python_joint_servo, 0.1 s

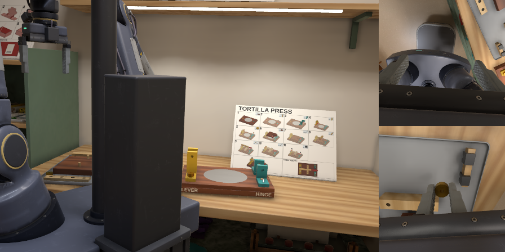R joints -35 31 -96 122 28 46 58, 265 -428 117, 0 0 -100, -73 68 0, 22. L joints -60 23 -6 75 -9 99 55, 305 -53 403, 0 0 -100, 0 -100 0, 110. Torso joints 578. Base. Camera -648 466 436, 62 -76 -17, -77 -64 4
right.servo_j([-0.605, 0.539, -1.678, 2.126, 0.494, 0.809, 1.014])
right.gripper.move(0.022)
left.servo_j([-1.053, 0.402, -0.097, 1.310, -0.162, 1.720, 0.958])
left.gripper.move(0.110)
torso.move(0.578)
base.move(0.000, 0.000, 0.000)

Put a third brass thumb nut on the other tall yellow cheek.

right.servo_j([-0.555, 0.561, -1.694, 2.112, 0.538, 0.833, 1.101])
right.gripper.move(0.000)
